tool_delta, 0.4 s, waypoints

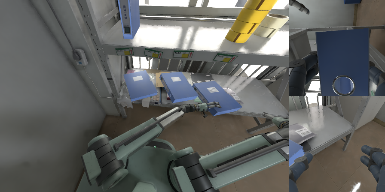R 773 521 235, 69 55 48, 66 -18 -73, 96, tips 0 -57 146, 12 56 147, -12 55 147. L 569 654 401, 100 -4 2, 4 100 9, 55, tips 0 48 145, 12 -23 148, -12 -24 144. Camera 741, 0 79 62, 100 0 0

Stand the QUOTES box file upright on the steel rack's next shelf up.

R500500500500500500499t500501500i500500500m500500500 L500495501500500500483t500465494i500536484m500516495
